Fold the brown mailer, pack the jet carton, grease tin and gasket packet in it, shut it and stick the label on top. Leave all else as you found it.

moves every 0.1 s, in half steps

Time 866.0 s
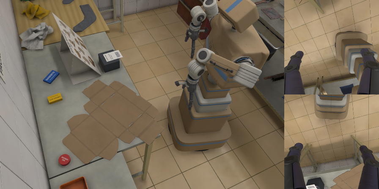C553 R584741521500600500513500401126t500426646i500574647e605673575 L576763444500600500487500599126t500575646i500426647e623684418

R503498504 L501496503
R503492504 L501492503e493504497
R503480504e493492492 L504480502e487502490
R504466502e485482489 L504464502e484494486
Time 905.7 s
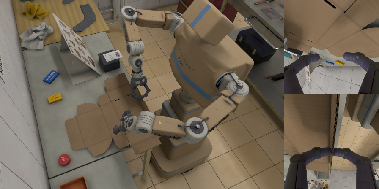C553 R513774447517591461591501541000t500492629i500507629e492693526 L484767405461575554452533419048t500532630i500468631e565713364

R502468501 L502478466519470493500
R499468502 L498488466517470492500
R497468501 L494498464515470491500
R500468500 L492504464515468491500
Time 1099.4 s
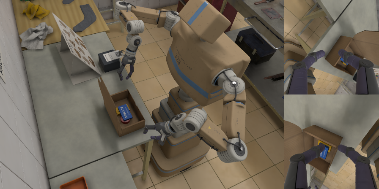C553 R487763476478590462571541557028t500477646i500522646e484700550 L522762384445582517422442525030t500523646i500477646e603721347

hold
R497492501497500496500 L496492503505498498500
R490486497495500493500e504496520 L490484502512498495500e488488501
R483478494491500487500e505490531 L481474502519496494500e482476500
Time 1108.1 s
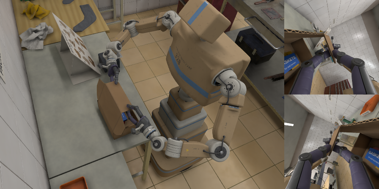C553 R477746450522490403463591482000t500493645i500506645e496744568 L495746412437490577537409518000t500508646i500494646e599750360

R497516501488492534500 L501514498481508531500
R497516501488492534500 L499514497481508531500
R496514500490492535500 L496514498479508530500
R494514499490492535500 L495514497479508530500e470468494
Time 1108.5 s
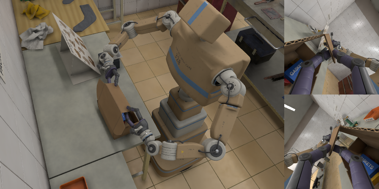C553 R476749450529488405445579473000t500493645i500506645e494743563 L495749411444488582555421526000t500508646i500494646e594747360

R492514498491492536500e479476470 L494514495477508529500e467460490
R491512496491494536500e477470471 L492514494477506529500e465460494
R491508496492494534500e480472468 L490512493478506527500e463462498
R492506498495494529500 L494508495480506522500e468470502
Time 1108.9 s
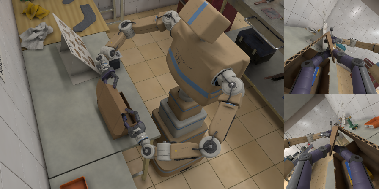C553 R474753449538491408427558464000t500493645i500506646e490738557 L492752410451491587574443535000t500508646i500495646e587739358

Le480484504
R501498503500500504500
hold
R501496503500500500500 L503500499t500478487i500526485
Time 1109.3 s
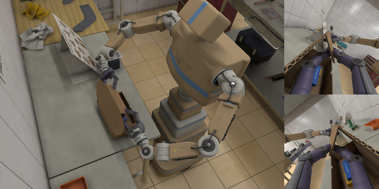C553 R473753449539492408424554464000t500493645i500506646e489736556 L492753410452492587576446536000t500508646i500494646e585737358

hold
hold
R502498501499500502500 L501502498497500501500
R500498500500500504500 L501502498496500503500
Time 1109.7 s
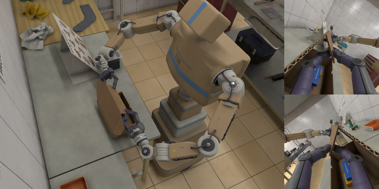C553 R473753449539492408424554463000t500493645i500506646e489736555 L492753410452492588576447537000t500508646i500494646e585736358

R501496503504500495500 L504498502503500495500
R505492504508500484500t500516492i500479489 L507496504508500484500t500483491i500520490
R508488506511502474500t500505498i500492497e499496511 L509492504515498474500t500494497i500507497e506492492
R511486505511502468500t500499500i500501500e502498514 L511490505518498469500t500501500i500499500
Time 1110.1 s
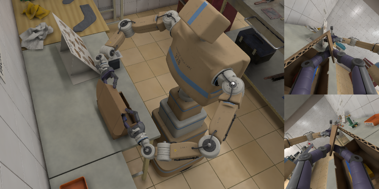C553 R474752449537493407432565467000t500492646i500507646e489735557 L492752410451492587569435533000t500509646i500494646e586735357

R511486505512502466500t500499500i500501500e505502516 L512488503519496467500t500502500i500498500
R511486505513504464500i500500499e505504516 L509488504520496468500t500500499i500499500
R509486504513504464500t500499499i500501499 L509488504520496468500t500501500i500498500
R509486504513504464500t500498499i500502499 L508486506520496468500t500501499i500497500
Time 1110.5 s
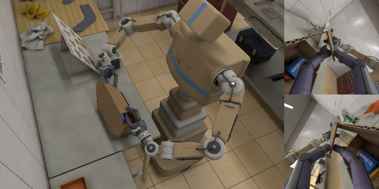C553 R475749450533492406451584476002t500490646i500509645e490736561 L494750411446492584549416524004t500512646i500492646e591735355

R508486502512506466500i500502500 L507486504519494467500t500501499
R507486504512506466500t500496500i500504501 L507486504518494469500t500503499i500495500
R505486503513506469500t500495500i500504501 L505484503518494469500t500504499i500495500
R503484504513508469500i500504501 L504484502518494469500t500503500
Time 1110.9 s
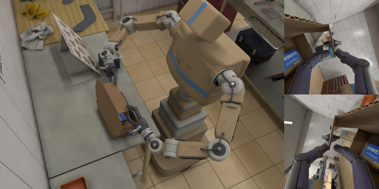C553 R476747450527494404470594486010t500485646i500512646e492736566 L495747411441494581530406515012t500516645i500488646e595735353

R503484504514508467500t500498500 L504484500518492469500
R502484505514508467500t500497500i500504500 L505482498518490469500t500502501i500496501
R500482504513510469500t500498500 L504482497517490470500
R500482504515510469500 L504482497515490469500t500501500
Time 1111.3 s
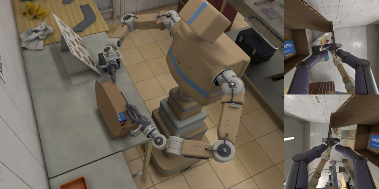C553 R475744451518500402498600499018t500481646i500516646e493735570 L495744410434499575502400501019t500519646i500483647e599734352

R497480505516510468500 L503480495515490469500i500499500
R496480505515510469500t500497500i500505500 L504480493513490469500t500503500i500496500
R491478513517508470500 L505476485513492469500
R489474523518506469500t500498500 L510474476514494467500t500502500
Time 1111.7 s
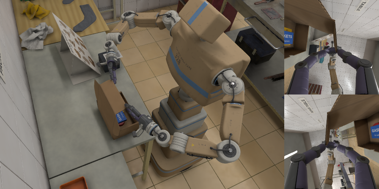C553 R473740453513508401522597511025t500478646i500520646e493731573 L495740407430508571478403489025t500522646i500480647e602730350

R485470531518506469500 L512472470514496467500
R484470532518504469500 L516472468514496467500
R484470532518504469500 L517470466514496467500
R482472531518504469500 L515470465514496467500
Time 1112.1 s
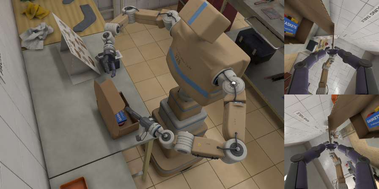C553 R469734460512519402545586522026t500478646i500521646e493725577 L498734400431518570455414478026t500522646i500479647e605724347

R480482532516504468500 L513480464514496467500
R478492531516504468500 L510490465516494468500
R476500531516506468500 L509500464516494468500
R476506531514508467500 L510506462516494468500
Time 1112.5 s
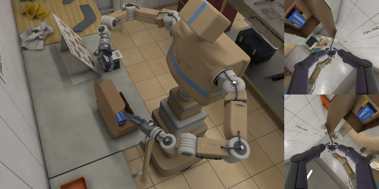C553 R465734466514526404564572528026t500478646i500521646e492720578 L500733392433526570438428467026t500522646i500479647e605719346

R476508531514508467500 L510508461516492468500
R475508532514506467500 L509510460516492468500
R476508531513506469500 L508508461515494469500
R475510528516508468500 L506510465516492468500
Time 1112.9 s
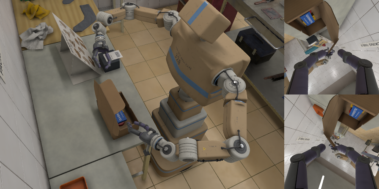C553 R459736473516532407581550531026t500478646i500521646e492718577 L502736383436533570426450456026t500522646i500479647e604717346

R476516517518508469500 L498516472516492468500
R479522503517508470500 L492522480516492468500
R482530491517510470500 L483530489513490469500
R483534485517510470500 L477534497511490468500
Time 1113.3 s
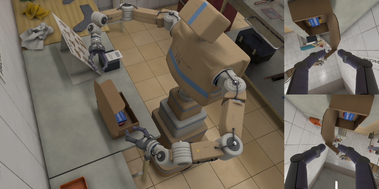C553 R453743473518540410593522529026t500478646i500521646e488715571 L499743378441540570419478445026t500522646i500479647e597714348

R484532483519510471500 L476532499511490470500
R486532482518510473500 L478530500510490471500
R491522487511508481500 L485522499506492478500
R495514493508506488500 L491514500505494485500
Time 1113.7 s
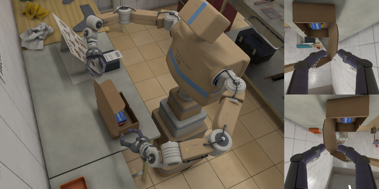C553 R450749470521546414597503525026t500478646i500521646e485714561 L494749378445546570420497440026t500522646i500479647e587713351

R501504498505502494500 L496504503502498492500
hold
hold
L505498503
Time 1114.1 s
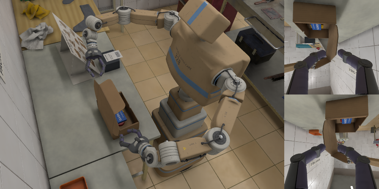C553 R449750470522547415597500524026t500478646i500521646e484713559 L493750378446547570421500439026t500522646i500479647e585712353

hold
L504498502
hold
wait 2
R502498501
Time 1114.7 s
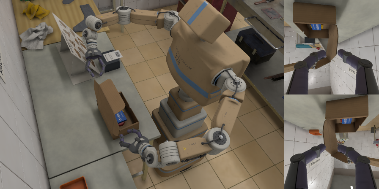C553 R449750470521547414597500524026t500478646i500521646e484713559 L494750378446547570421500439026t500522646i500479647e585712352

R500498500 L501498503
hold
hold
hold
R502498496 L501496503500498500500
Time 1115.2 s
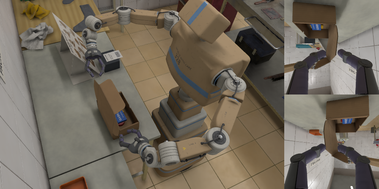C553 R449750470521547414597500524026t500478646i500521646e484713558 L493750378446547570421500439026t500522646i500479647e584712353

R499500493500502500500 L497498501500496500500
R493500488500504500500 L496502500500494500500
R490502484500504500500 L492504503500492500500
R488504479499504502500 L487504503500490500500
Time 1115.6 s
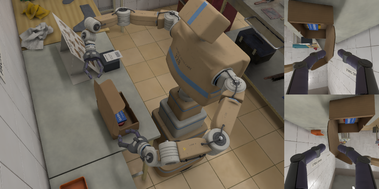C553 R446751467520547414597499522026t500478646i500521646e484713555 L491751378443547567424500436026t500522646i500479647e585713352

R491506473499506502500 L484506505500488500500
R502510474 L486508515
R511512477500502500500t500504500i500496500 L489510523t500495500i500506500
R515510478 L489510526
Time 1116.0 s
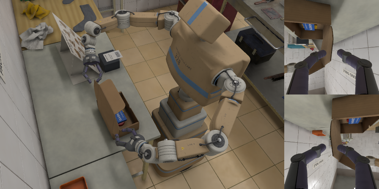C553 R446754461518547414598500520023t500480646i500520646e483715552 L487754381440547564427500432021t500519646i500482647e584717353

R513508482t500504500i500496500 L493510523t500495500i500506500
R512506486t500504500i500496500 L496508518t500495500i500506500
R510506489t500504500i500496500 L497504514t500495500i500506500
R511504492t500504500i500496500 L498502513t500495500i500506500
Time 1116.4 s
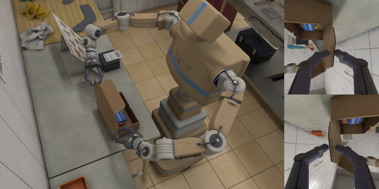C553 R447756458517547414598500520014t500485646i500516646e483717550 L486756384440547564427500432010t500514646i500488647e583719354

R510502494t500504500i500496500 L499502511t500495500i500506500
R507500495t500504500i500496500 L500502509t500495500i500506500
R506500496t500504500i500496500 L500500509t500497500
Rt500504500i500496500 Lt500492496i500512494
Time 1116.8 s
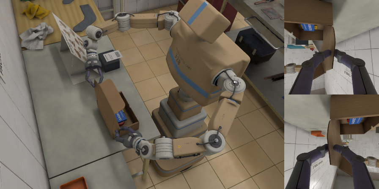C553 R448756456517547414598500520005t500489646i500511646e483718550 L485756385440547564427500432001t500510647i500492648e583719354

R504498500t500504500i500496500 L503500504500498500500t500485491i500523486
R508498502500506500500t500500501i500496500 L505500504500494500500t500479488i500530480
R512500503500512500500t500503499i500494498 L509500504500488500500
R515502505498520499500t500512494i500484492 L513502509501480503500
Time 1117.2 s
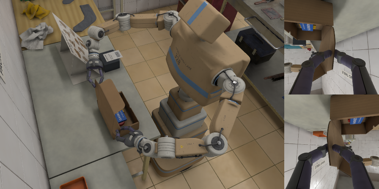C553 R449757456514547413599500515001t500490647i500508647e484720554 L485757386437547562430500428000t500508645i500495646e586722353

R517502506497526501500t500520489i500475485 L515502510501474503500
R519502507497530501500t500521488i500473483 L514502512503468504500
R518502504496534500500t500521488i500473483 L514504512503464504500
R518502504494536499500i500473484 L515504514503464504500
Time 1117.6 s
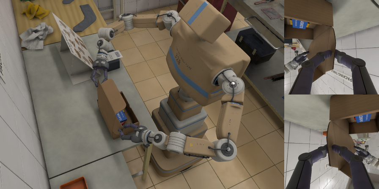C553 R452758457493545411600500493000t500492645i500507645e489729565 L488757388423545546448499414000t500509645i500495646e597729350

R519502503493534501500 L513504515504466506500
R522502500493534501500 L514504518504466506500
R528502498492536503500e518526518 L516504521503464508500
R534502494489534504500e516530508 L515504529504466511500
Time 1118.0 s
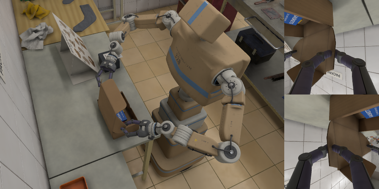C553 R456758457469540414594501467000t500492645i500506645e493735571 L490758391412540525472499404000t500509645i500495646e603735351

R538502490487530505500 L513504537505468513500
R543504481486524506500 L511504546504474515500
R544504475488518507500 L507504550502480514500
R542506469488514507500 L500504549500486513500
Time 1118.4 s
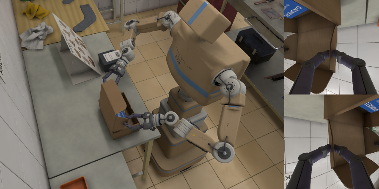C553 R464759454450530418585500448000t500494645i500507646e498745570 L492759400405530507493500400000t500508645i500494646e604746356

R538508468490508506500 L497508547501492512500
R539518484492504507500 L507518544501496512500
R540528500492502507500t500518491i500471482 L523528536500498509500
R542536514496502505500 L532536534499500506500e523540531
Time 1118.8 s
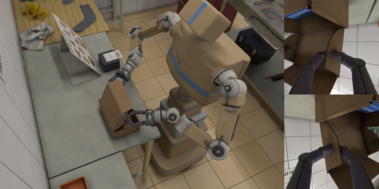C553 R472763453446523419583499444000t500494644i500508647e505756567 L495764407403524502498500400000t500507644i500493647e605758365

R542540518 L534540535t500483491i500531479
R539540521t500517491i500469480 L532538531
R534534521501498503500 L529530528
R531522519501500503500 L525518526497504501500
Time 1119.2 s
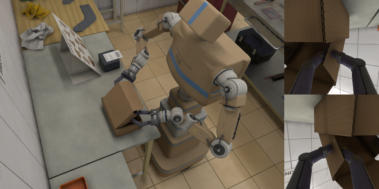C553 R478770458445523420582500443000t500495644i500508647e513762571 L501771411403523502498500400000t500506644i500493647e611765371

R525508517 L520504523
R521504512 L515498523500504500500
R520502510 L513498520t500484492i500532478
R517502506500500500500 L510498516
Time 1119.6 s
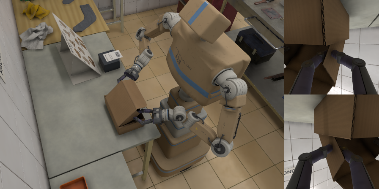C553 R482771462444523420582500442000t500495644i500508647e517763574 L505772415403523504496500400000t500506644i500493647e613767373

R512502503t500516492 L507496512
R507502499502498501500 L504496511
L501498507500504500500
Ri500468479
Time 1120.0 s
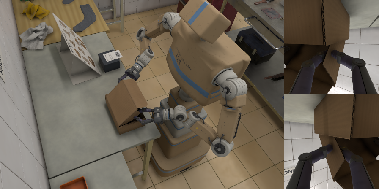C553 R483771462444523421581499442000t500495644i500508647e518763575 L506772416403523504496501400000t500506644i500493647e614767373

hold
Lt500488495i500526485
Lt500496499i500509496
Rt500515493 Lt500501500i500499500
Lt500503500i500497500
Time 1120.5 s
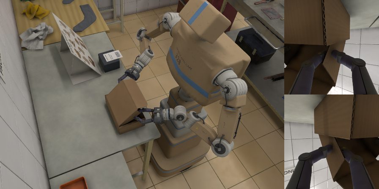C553 R483771462444523421581499442000t500495644i500508647e518763575 L506772416403523505495501400000t500508644i500491648e614767373

Lt500505500i500496499
Lt500513500i500488498
Lt500514501i500490499
Ri500468478 Lt500513501i500493500
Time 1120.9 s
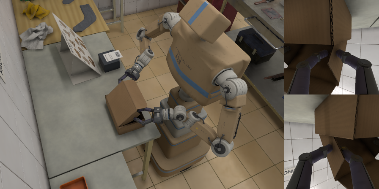C553 R483771462444523421581499442000t500495644i500508647e518764575 L505772416403523505495500400022t500521645i500483647e614767373

R504500497 Lt500508501i500498500
L505496503
L514498503t500501501
L529500505t500498500
